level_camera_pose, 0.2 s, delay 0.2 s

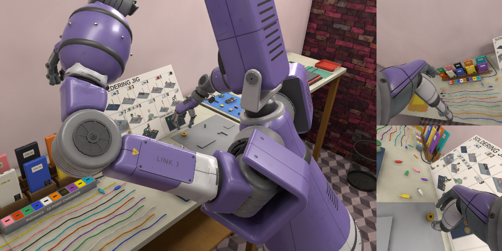R 3 826 1355, 0 100 0, -99 0 -17, 37, tips 15 21 124, 23 73 125, 6 73 125, -10 41 66. L -233 336 738, 0 100 0, 94 0 -34, 96, tips 15 12 123, 21 -106 124, 4 -106 125, -13 -107 122. Base. Camera 877, 1 52 85, 100 -3 0
R501707589500600500401500483037t500500500i500500500m500500500r500500500 L442584434500600500594500466096t500500500i500500500m500500500r500500500 B500500500

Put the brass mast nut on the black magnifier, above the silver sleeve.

R501709588500600500401500483037r500500499
